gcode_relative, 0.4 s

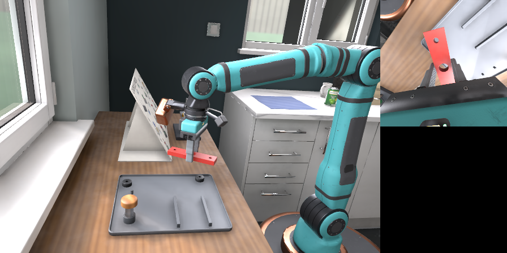R 630 57 98, 0 1 -100, 49 87 1, 35. Camera 784 800 473, -17 -92 -35, -98 16 8

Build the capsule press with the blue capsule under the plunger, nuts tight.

G91 G1 X-9.7 Y-88.8 Z24.6 A0.1 B0.4 C-13.4 S25.5
